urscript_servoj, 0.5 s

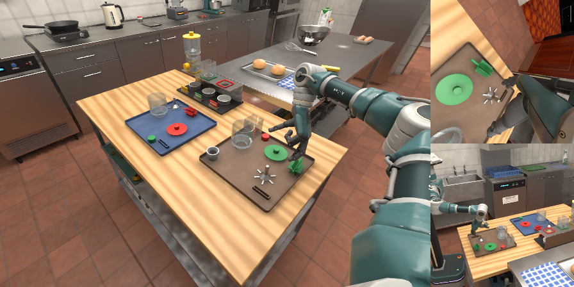R joints 99 74 -105 62 -68 106 -28, 459 -503 130, 34 48 -81, -91 -6 -42, 96, tips 15 -12 123, 24 106 124, 6 106 126, -10 40 66, -21 39 60. Torso joints 669. Base. Head -30 41. Camera 126 -49 578, 65 -38 -66, -50 -86 0
servoj([1.7349, 1.2882, -1.8373, 1.0876, -1.1821, 1.8425, -0.4935])
rq_move(0)
set_thumb([0.015, -0.012, 0.123])
set_index([0.024, 0.106, 0.124])
set_middle([0.006, 0.106, 0.126])
set_ring([-0.010, 0.040, 0.066])
set_little([-0.021, 0.039, 0.060])
set_torso([0.669])
set_base([0.000, 0.000, 0.0000])
set_head([-0.5271, 0.7124])

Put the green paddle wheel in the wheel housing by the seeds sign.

servoj([1.5768, 1.3017, -1.8072, 0.7942, -0.8596, 1.8375, -0.1878])
